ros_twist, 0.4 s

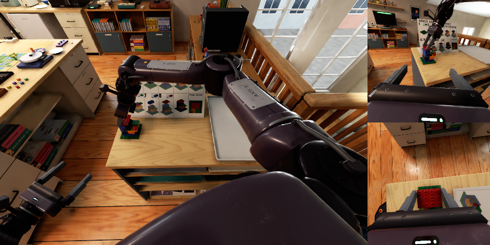R 643 -4 110, 23 39 -89, 86 -52 0, 63. L 461 200 130, 60 -78 -19, -79 -61 0, 110. Base. Head -31 51. Camera 121 -37 618, 54 -32 -78, -51 -86 0

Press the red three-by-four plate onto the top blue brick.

right_twist: {linear: {x: -0.004, y: -0.006, z: -0.045}, angular: {x: -0.05, y: 0.02, z: 0.00}}
right_gripper: {position: 0.053}
left_twist: {linear: {x: -0.001, y: 0.000, z: 0.000}, angular: {x: 0.00, y: 0.00, z: 0.00}}
left_gripper: {position: 0.110}
cmd_vel: {linear: {x: 0.000, y: 0.000}, angular: {z: 0.000}}
head: {pan: 0.00, tilt: 0.00}
